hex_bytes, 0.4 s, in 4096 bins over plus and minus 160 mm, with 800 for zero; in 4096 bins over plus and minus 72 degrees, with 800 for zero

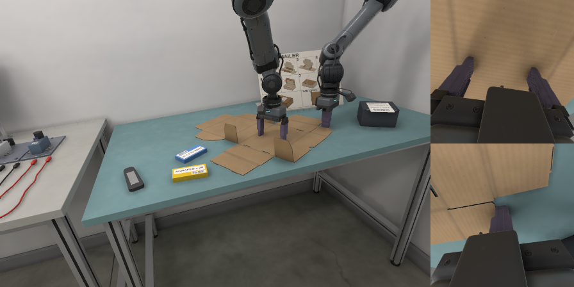R 425 396 921, 0 100 1, 73 -1 68, 0. L 186 394 854, 0 100 0, 69 0 -73, 94. Base. Camera 408, -4 43 90, 100 10 0

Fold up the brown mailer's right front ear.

8007D275A800800800FFF7F2802828800800800000800800800
